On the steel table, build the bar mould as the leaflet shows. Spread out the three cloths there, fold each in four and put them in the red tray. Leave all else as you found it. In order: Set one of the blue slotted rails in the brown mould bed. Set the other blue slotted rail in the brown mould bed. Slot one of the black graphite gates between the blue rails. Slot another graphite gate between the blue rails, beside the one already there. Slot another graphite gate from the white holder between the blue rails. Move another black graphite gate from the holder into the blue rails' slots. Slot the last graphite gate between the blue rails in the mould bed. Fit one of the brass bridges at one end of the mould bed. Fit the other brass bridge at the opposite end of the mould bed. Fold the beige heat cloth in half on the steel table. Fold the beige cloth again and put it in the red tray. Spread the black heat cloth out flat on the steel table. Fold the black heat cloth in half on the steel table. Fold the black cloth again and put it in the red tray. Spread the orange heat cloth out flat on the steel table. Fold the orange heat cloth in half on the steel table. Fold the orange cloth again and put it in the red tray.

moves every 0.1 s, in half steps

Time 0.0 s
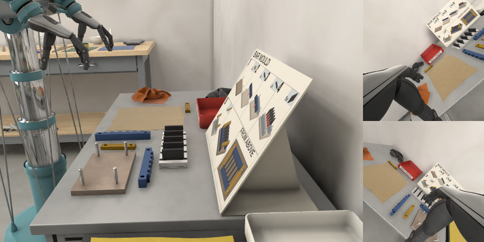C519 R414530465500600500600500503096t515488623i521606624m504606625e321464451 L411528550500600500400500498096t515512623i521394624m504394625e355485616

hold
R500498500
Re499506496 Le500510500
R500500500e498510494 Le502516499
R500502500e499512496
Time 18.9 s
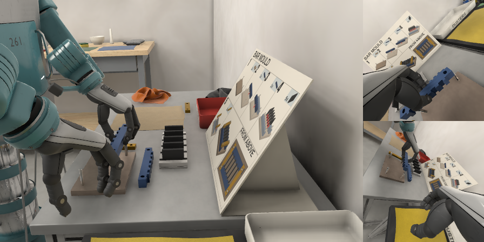C519 R459559349500600500563500578050t515514624i521580625m504580625e376511323 L455570426500600501400500503013t516466623i521438625m504438625e417541497

L502510477e510490483
L501510481e509490489
L501506487e509490495
L500502492e510490499
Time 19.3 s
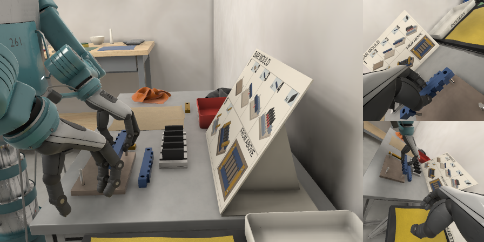C519 R459559349500600500563500578050t515514624i521580625m504580625e376511323 L456572422500600501400500502013t516466623i521438625m504438625e419539494

Le506494500
hold
hold
L500496500498498501500
L501498502e507494504
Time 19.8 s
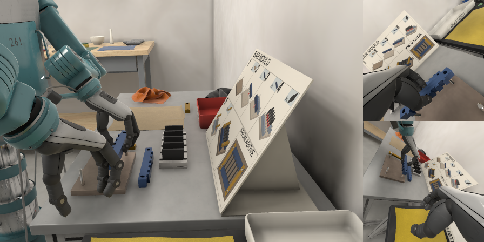C519 R459559349500600500563500578050t515514624i521580625m504580625e376511323 L456572422500600500400500502013t516466623i521438625m504438625e420538494

Le514492506
L501500502499498498500e514492506
L501502502e512492505
L499502502e510492506
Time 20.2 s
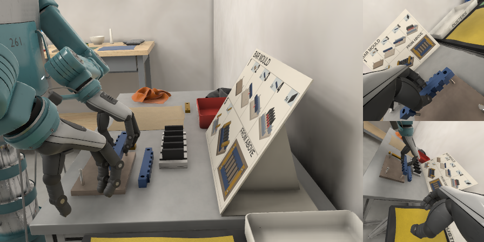C519 R459559349500600500563500578050t515514624i521580625m504580625e376511323 L456573422500600500400500500013t516466623i521438625m504438625e422537495

L498502501e509492504
L500502500e511492503
L500504500e511490503
L500504500e511490503
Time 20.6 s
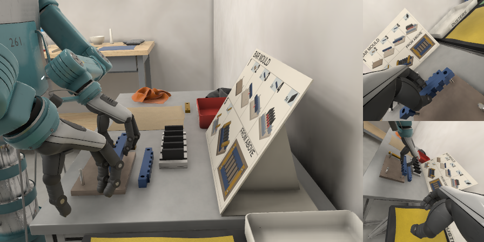C519 R459559349500600500563500578050t515514624i521580625m504580625e376511323 L456574422500600500400500500013t516466623i521438625m504438625e424535496

L500502500e511490503
L500504500e511492503
L500504500e507494502
L500506500e502498501
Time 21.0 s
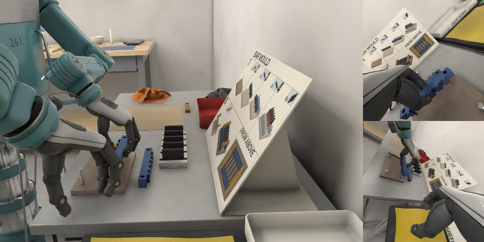C519 R459559349500600500563500578050t515514624i521580625m504580625e376511323 L456576422500600500400500500013t516466623i521438625m504438625e426534496

L500506500e498500501
L500508500e498502501
L500508500e498502501
L500510500e498504501
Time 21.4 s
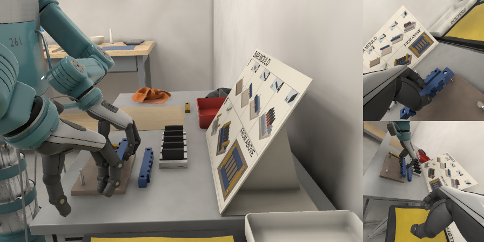C519 R459559349500600500563500578050t515514624i521580625m504580625e376511323 L456578422500600500400500500013t516466623i521438625m504438625e426534496

L500508500e498502501
L498508501e498502501
L500508500
L500508500
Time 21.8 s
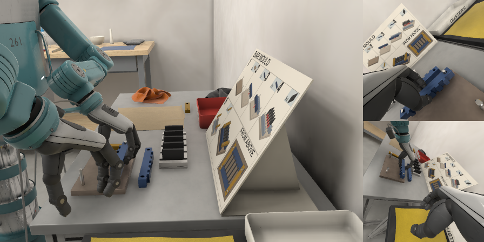C519 R459559349500600500563500578050t515514624i521580625m504580625e376511323 L456581422500600500400500500013t516466623i521438625m504438625e425535496

L500508500
L500508500
L500508500
L500506500
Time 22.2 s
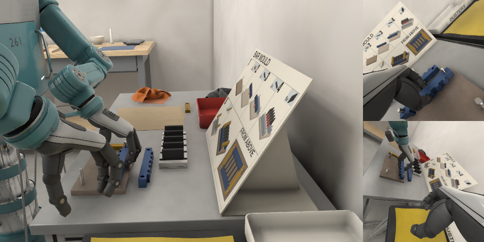C519 R459559349500600500563500578050t515514624i521580625m504580625e376511323 L456583422500600500400500500013t516466623i521438625m504438625e425535496

L499506498
L500506500
L500496500
hold
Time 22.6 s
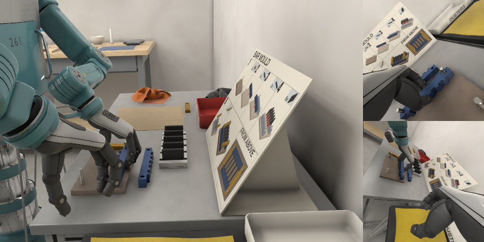C519 R459559349500600500563500578050t515514624i521580625m504580625e376511323 L456583422500600499400500500013t516466623i521438625m504438625e424535496

hold
hold
hold
hold
L499500502t502484494i500511496m500506497
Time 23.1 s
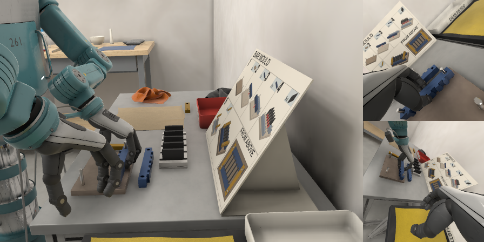C519 R459559349500600500563500578050t515514624i521580625m504580625e376511323 L456583422500600499400500500013t516466623i521438625m504438625e424535496

L499502502t501495498i500503499m500502499
Lt500501500i500499500m500499500
Lt500501500i500499500m500498500
L500502500t500502500i500498500m500498500
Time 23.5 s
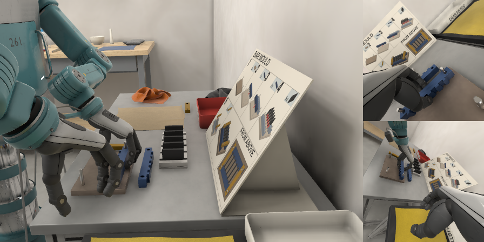C519 R459559349500600500563500578050t515514624i521580625m504580625e376511323 L456583422500600499400500500018t516469624i521436625m504436625e424536496

Lt500501500i500498500m500498500
Lt500506500i500493500m500494500
Lt500509500i500491500m500493500
Lt499510500i500494500
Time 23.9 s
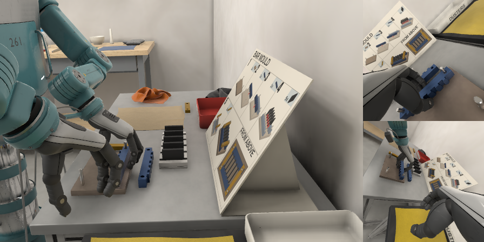C519 R459559349500600500563500578050t515514624i521580625m504580625e376511323 L456584422500600500400500500029t516474624i521430625m504431625e424536496

Lt500505501m500497501
Lt500501501
hold
Lm500499500
hold
hold
Lt500499500
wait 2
R501500502t500504500i500497500m500497500 L500496500
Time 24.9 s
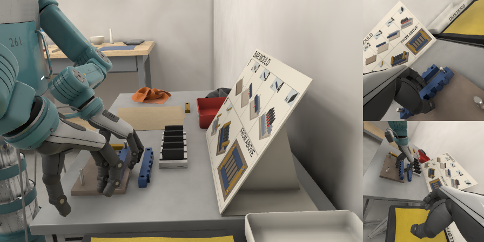C519 R459559349500600500563500578050t515514624i521580625m504580625e376511323 L456584422500600500400500500037t515479625i521428625m504427625e424536496

R501500504500502500500t500505500i500495500m500496500 L500488500t500498499
R502500508t500505500m500496500 L500478500t500499500
R503500512500504500500t500504500i500496500m500496500 L500470500
R504500514500506500500t500504500i500496500m500496500 L500462500t500501500e519480501
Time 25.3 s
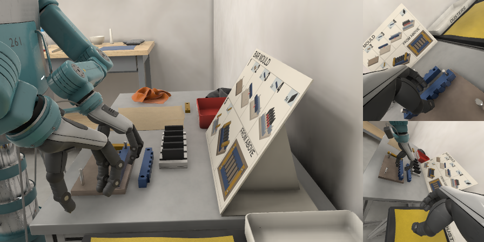C519 R459559350500600500564500577040t515519624i521575625m504575625e376511323 L456580422500600500400500500035t515478624i521428625m504427625e425535496

R504500515500506500500i500496500m500496500 L500458500e530472502
R505500517500506500500t500501500i500499500m500500501 L499458504500502500500e524476506
R505500519500506500500t500510498i500494499m500497499 L499462511501506502500e511492511
R507502527500510500500t500501500i500499500m500499500 L499466519501512502500e507498527
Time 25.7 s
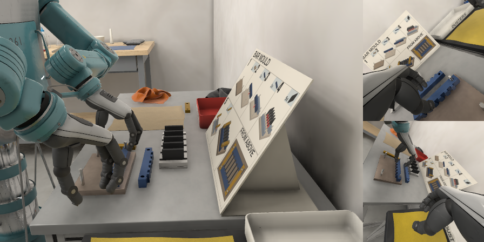C519 R460559354500600500568500573033t515523624i521571625m504572625e376511323 L456571423500600499400500502036t515479624i521428625m504427625e430530498

R508504535500514500500t500507499i500495499m500497499 L498474530500520500500
R511506549500518500500t500497501i500502501m500499501 L498480540500526500500
R511508561500522500500 L497486549500530500500
R512510567500526500500 L497486551500532500500
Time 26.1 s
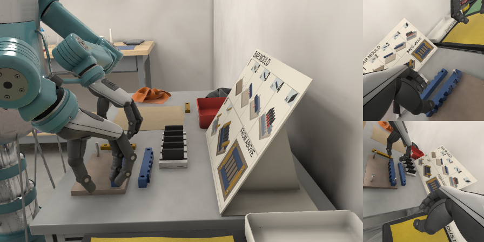C519 R462560362500600500575500566028t515526624i521569625m504570625e378513324 L455567430500600499401500517036t515479624i521428625m504427625e432530509

R511510572500528500500 L497486551500534500500
R512510573500528500500 L497488549501534502500
R514510573500528500500 L497488551501534502500e506476577
R514512573500528500500 L495488551500532500500e505472578
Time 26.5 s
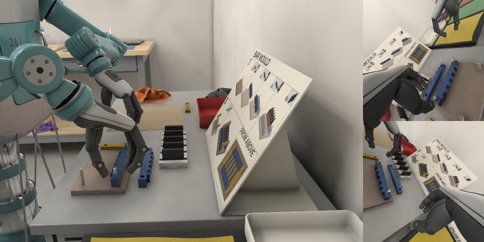C519 R465563379499600500588501547031t515524624i521570626m504570626e384523330 L454563442500600499410500544036t515479624i521428625m504427625e433526526

R514512573499528498500 L495490551500532500500
R514510573499528498500 L493492552500534500500
R513510571502528499500 L493494552500534500500
R511510572500528500500 L493498552501532502500
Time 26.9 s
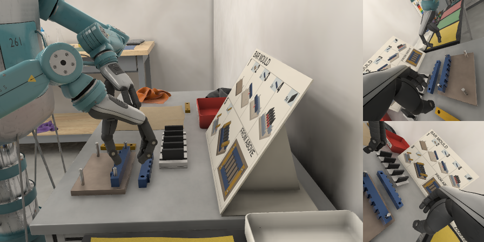C519 R468565394500600500596500528031t515524624i521570626m504570626e391536343 L453562453500600499423501564036t515479624i521428625m504427625e432521542

R511510572500528500500 L493500552501532502500
R513510571500528500500 L492498554500534500500
R512512567500526500500 L492498554500534500500
R508512560499520498500 L491498552500532500500
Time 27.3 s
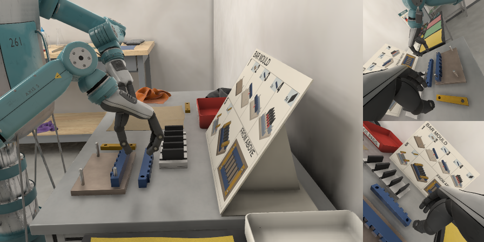C519 R470567409499600500600501508031t515524624i521570626m504570626e398546359 L451561464500600500441500581036t515479624i521428625m504427625e427514556

R507514550499514498500 L491498552501532502500
R504518536500508500500 L491500552501534502500
R501520527500504500500 L494500554500534500500
R499520521 L494500554500532500500e476458540
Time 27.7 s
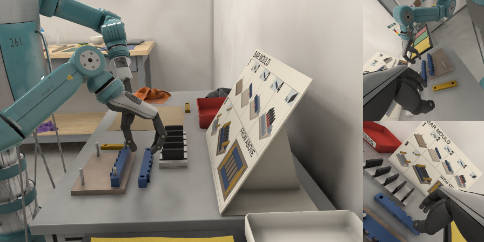C519 R471571418500600500600500501031t515524624i521570626m504570626e399549368 L450561475500600500462500593036t515479624i521428625m504427625e421506567

R499520519 L491498552500532500500
R499518519 L494498547500530500500
R500516515 L495500541500526500500
R499512511 L496500530500520500500
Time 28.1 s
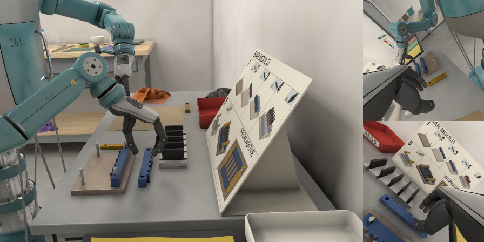C519 R471574422500600500600500501031t515524624i521570626m504570626e399550371 L448561485500600499483501598036t515479624i521428625m504427625e416499573

R500508506 L497500519500514500500
hold
R501500502 L499500502
hold
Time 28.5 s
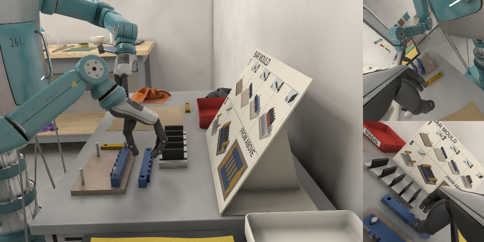C519 R471575423500600500600500501031t515524624i521570626m504570626e399550372 L448561488500600499489501599036t515479624i521428625m504427625e415498574

hold
hold
R499506498
R499512498
R499520498
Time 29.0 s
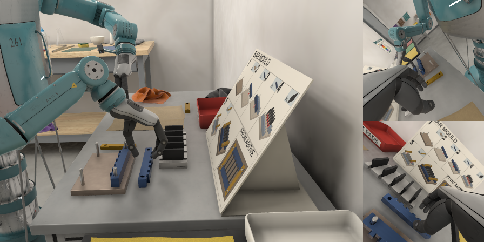C519 R471577422500600500600500501031t515524624i521570626m504570626e398550371 L448561488500600499489501599036t515479624i521428625m504427625e415498574

R498526499
R498526499
R500522500
R500520500
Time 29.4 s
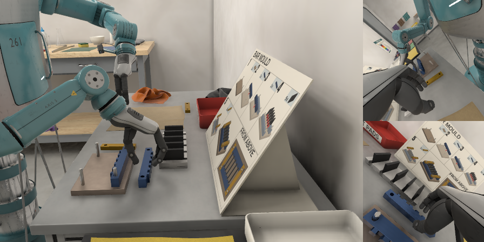C519 R471582422500600500600500501031t515524624i521570626m504570626e396551371 L448561488500600499489501599036t515479624i521428625m504427625e415498574

R500518500
R500518500
R500516500
R500512500
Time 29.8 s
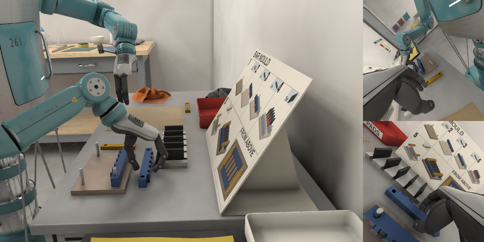C519 R471585422500600500600500501031t515524624i521570626m504570626e395551371 L448561488500600499489501599036t515479624i521428625m504427625e415498574

R500508500
R500506500
hold
hold
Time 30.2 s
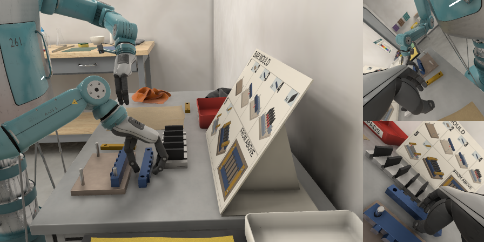C519 R471587422500600500600500501031t515524624i521570626m504570626e395551371 L448561488500600499489501599036t515479624i521428625m504427625e415498574

hold
Rt500505500i500494500m500494500
hold
Rt500505500i500494500m500494500
Rt500504500i500494500m500494500
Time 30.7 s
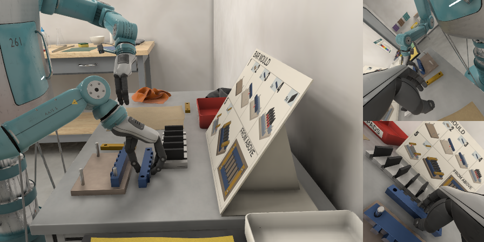C519 R471587422500600500600500501021t516528624i521565626m504565626e395551371 L448561488500600499489501599036t515479624i521428625m504427625e415498574

Rt500504500i500498500m500499500
R498500501t500505498i500495498m500497498
Rt501518495i499488496m500494497
Rt503528489i499481492m500489495
Rt503530487i499479492m500489495
Rt503531487i499479492m501488495
